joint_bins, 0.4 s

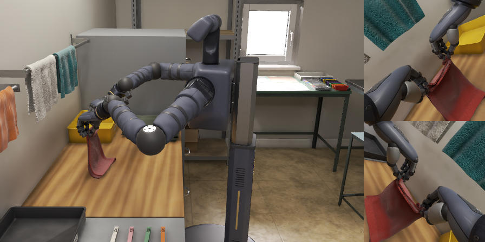R joints 87 15 -91 100 44 -53 58, 546 132 182, 21 19 -96, 71 65 28, 1, tips 12 42 123, 19 57 126, 4 59 127, -13 50 122, -28 51 109. L joints 43 74 -44 128 51 -53 39, 514 258 182, 26 -9 -96, -91 30 -28, 0, tips 16 -45 122, 20 -61 126, 4 -56 125, -13 -51 122, -27 -53 109. Torso joints 667. Base. Camera -168 1533 731, 21 -92 -33, -98 -22 1

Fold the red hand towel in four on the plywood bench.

116 120 121 97 117 153 122 0 128 128 128 128 128 128 128 127 128 128 127 128 128 128 128 119 113 121 100 113 150 117 0 128 128 128 128 128 128 128 128 128 128 128 128 128 128 128 130 128 128 128
